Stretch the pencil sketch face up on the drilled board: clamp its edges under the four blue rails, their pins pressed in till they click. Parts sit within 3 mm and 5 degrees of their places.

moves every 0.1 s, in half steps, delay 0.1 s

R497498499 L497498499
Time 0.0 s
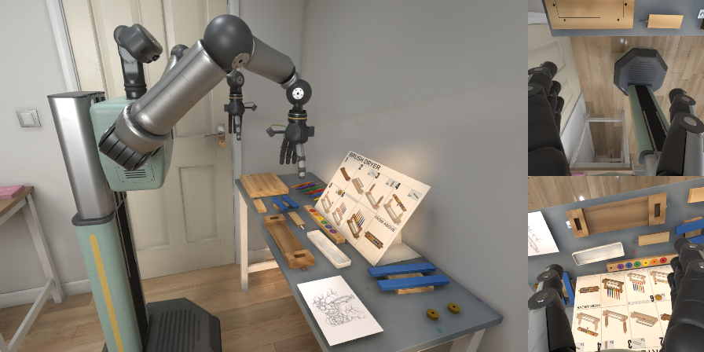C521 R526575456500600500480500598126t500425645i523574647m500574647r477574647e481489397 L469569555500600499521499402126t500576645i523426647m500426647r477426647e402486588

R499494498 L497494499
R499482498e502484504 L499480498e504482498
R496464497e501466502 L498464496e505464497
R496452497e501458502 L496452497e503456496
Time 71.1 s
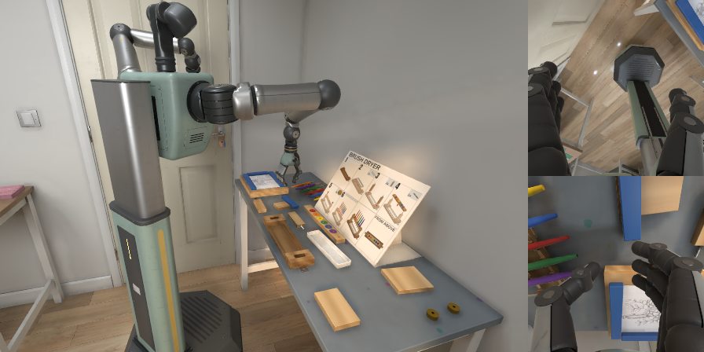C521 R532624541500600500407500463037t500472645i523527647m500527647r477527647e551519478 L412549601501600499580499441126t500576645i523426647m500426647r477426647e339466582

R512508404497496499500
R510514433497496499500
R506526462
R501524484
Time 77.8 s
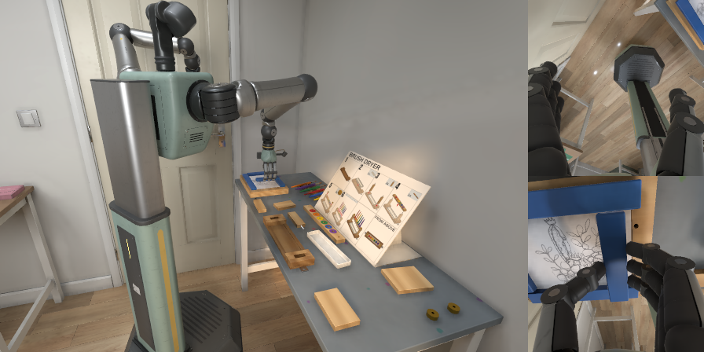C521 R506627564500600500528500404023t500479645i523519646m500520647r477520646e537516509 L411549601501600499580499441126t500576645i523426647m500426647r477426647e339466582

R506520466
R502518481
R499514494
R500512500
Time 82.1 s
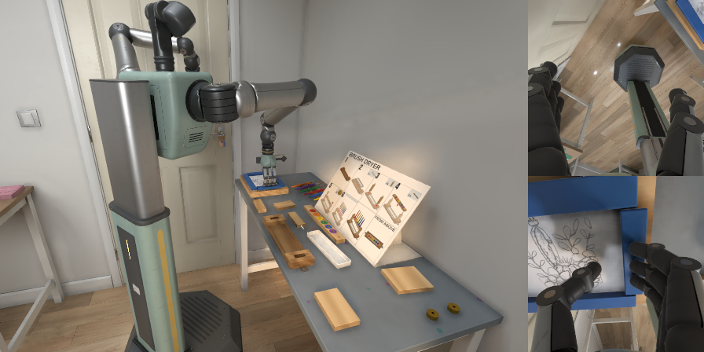C521 R506632563501600499528499404033t500473645i523524646m500524646r477524646e537520510 L411549601501600499580499441126t500576645i523426647m500426647r477426647e339466582

R501536497i500503502m500503502
R501536497r500502502
Ri500503503
Rm500503503r500503503
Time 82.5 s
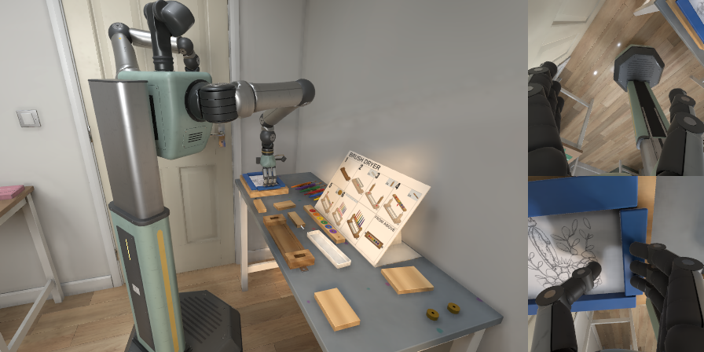C521 R506633563501600498528498404033t500473645i523524645m500524645r477524645e536520511 L411549601501600499580499441126t500576645i523426647m500426647r477426647e339466583

Ri500504504
R503532496m500504504r500503504
R502514495
R503492496e509488487
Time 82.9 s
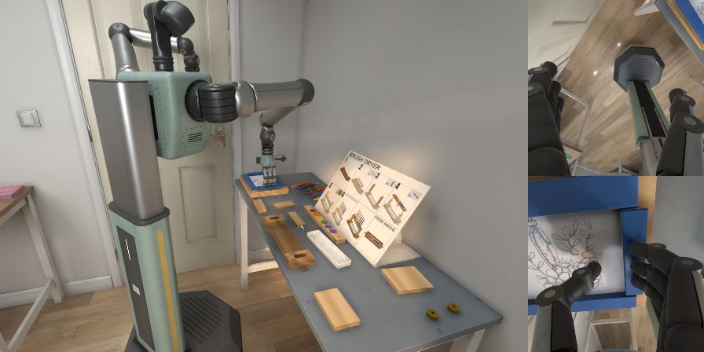C521 R506632563501600497528497404034t500473645i523525646m500525646r477525646e535520512 L411549601501600499580499441126t500576645i523426647m500426647r477426647e339466583

R505460506
R505426520i500501500m500501500r500501500
R505412544t500496500i500502498m500502498r500502498
R508412565t500493500i500505498m500505498r500505498
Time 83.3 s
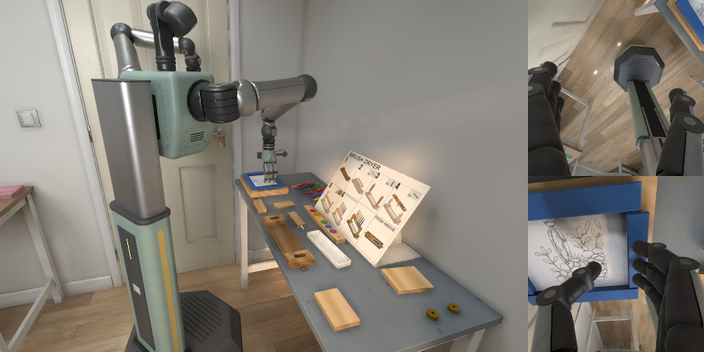C521 R507627565500600499528499404037t500473645i523528649m500528649r477528649e536514510 L412550602500600499580499441126t500576645i523426647m500426647r477426647e339466583

R511426566t500490500i500509499m500508499r500509499
R510440559t500488500i500511500m500510500r500511500
R507458543t500488500i500511500m500511500r500511500
R505470529t500487500i500511500m500512500r500511500
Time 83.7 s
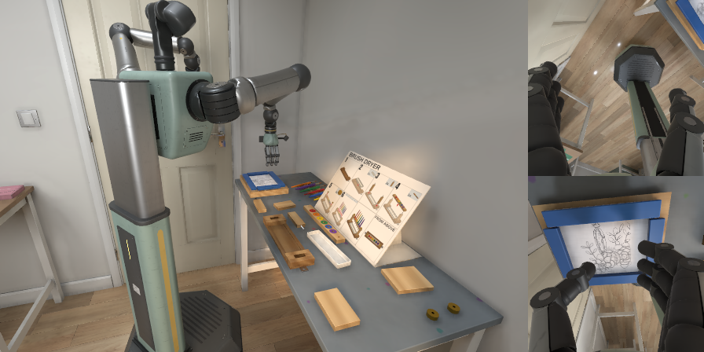C521 R509609578500600500528500404050t500466645i523534647m500533647r477534647e530506515 L411549601501600499580499441126t500576645i523426647m500426647r477426647e339466582

R503484512t500487500i500511500m500512500r500512500
R501492502t500488500i500511500m500511500r500511500
Rm500507499
R501500497r500504499
